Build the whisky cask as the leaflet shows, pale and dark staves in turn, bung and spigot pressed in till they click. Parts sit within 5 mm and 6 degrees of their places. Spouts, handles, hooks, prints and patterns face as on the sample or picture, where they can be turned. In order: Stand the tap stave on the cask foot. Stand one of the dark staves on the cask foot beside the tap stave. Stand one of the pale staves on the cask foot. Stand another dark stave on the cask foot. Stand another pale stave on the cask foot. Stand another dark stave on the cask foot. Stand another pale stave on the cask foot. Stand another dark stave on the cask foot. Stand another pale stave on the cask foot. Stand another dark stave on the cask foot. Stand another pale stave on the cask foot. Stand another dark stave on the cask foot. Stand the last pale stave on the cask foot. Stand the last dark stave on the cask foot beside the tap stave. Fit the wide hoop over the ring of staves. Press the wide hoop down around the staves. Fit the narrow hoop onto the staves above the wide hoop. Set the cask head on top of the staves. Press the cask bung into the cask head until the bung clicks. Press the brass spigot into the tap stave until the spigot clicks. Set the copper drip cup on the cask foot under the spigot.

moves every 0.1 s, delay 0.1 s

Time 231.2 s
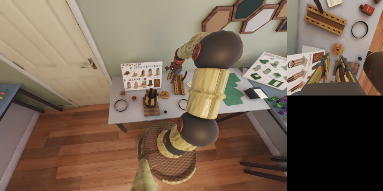C560 R566677394498600500525500403034e552547308

R545499534501549499500
R544499533501549499500
R544499533500549499500
R544499534500548499500
R544499534500548499500
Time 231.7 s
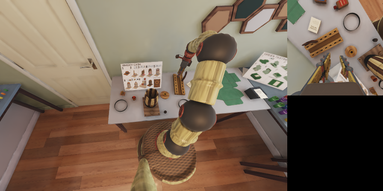C560 R589678412498600499441498419034e563556323

R544500533501548499500
R543506532501548498500
R540514530501545498500
R531519524501535499500
R521518516501525499500
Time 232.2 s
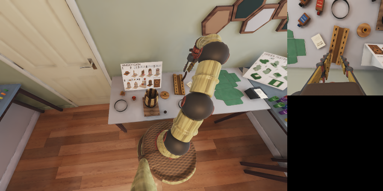C560 R611682429499600500401499489034e575571337

R511512509501515499500
R504505503501507499500
R501500500
R500499499
R499499499500500500500
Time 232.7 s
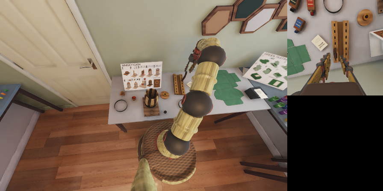C561 R616687432499600500400499508034e579579342

hold
hold
R499498499
hold
R499502499500500500466
R498510499
